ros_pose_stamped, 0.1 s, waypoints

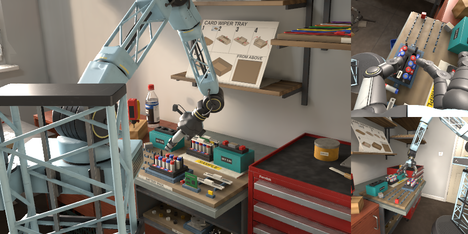R 625 -125 1006, 17 64 -75, 97 -24 1, 32, tips 0 -29 176, 30 120 161, 0 27 178, -30 119 162. Base. Camera -934 -416 1633, 94 16 -31, 16 -99 -4
pose: {position: {x: 0.6246, y: -0.1247, z: 1.0061}, orientation: {x: -0.736, y: -0.576, z: -0.282, w: 0.214}}
gripper: {position: 0.0324}
thumb: {thumb_x: 0.0000, thumb_y: -0.0288, thumb_z: 0.1758}
index: {index_x: 0.0303, index_y: 0.1200, index_z: 0.1606}
middle: {middle_x: 0.0000, middle_y: 0.0269, middle_z: 0.1777}
ring: {ring_x: -0.0303, ring_y: 0.1190, ring_z: 0.1621}
base: {forward: 0.0000, left: 0.0000, turn_left: 0.000}

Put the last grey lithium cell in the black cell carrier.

pose: {position: {x: 0.5773, y: -0.1664, z: 1.0071}, orientation: {x: -0.814, y: -0.542, z: -0.167, w: 0.129}}
gripper: {position: 0.0606}
thumb: {thumb_x: 0.0000, thumb_y: -0.0451, thumb_z: 0.1759}
index: {index_x: 0.0303, index_y: 0.1240, index_z: 0.1573}
middle: {middle_x: 0.0000, middle_y: 0.0424, middle_z: 0.1778}
ring: {ring_x: -0.0303, ring_y: 0.1244, ring_z: 0.1569}
base: {forward: 0.0004, left: 0.0000, turn_left: 0.001}
